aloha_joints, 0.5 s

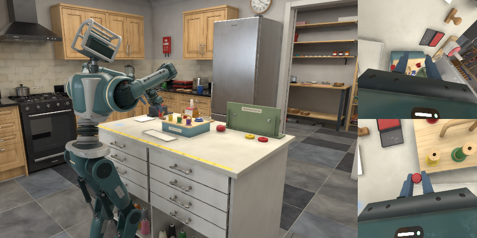R joints 111 6 -116 92 -102 63 89, 527 30 149, 50 2 -86, 6 -100 1, 21. L joints 121 51 -124 108 -91 46 155, 544 198 199, 50 -26 -83, 87 19 46, 40. Torso joints 444. Base. Camera -676 -1271 512, 71 66 -23, 68 -73 0
[2.110, 0.891, -2.157, 1.878, -1.587, 0.799, 2.698, 0.37, 1.930, 0.101, -2.023, 1.613, -1.779, 1.095, 1.546, 0.19, 0.444, 0.000, 0.000, 0.000]

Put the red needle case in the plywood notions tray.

[2.110, 0.891, -2.157, 1.878, -1.587, 0.799, 2.698, 0.37, 1.848, 0.135, -1.969, 1.212, -1.647, 1.040, 1.022, 0.12, 0.444, 0.000, 0.000, 0.000]
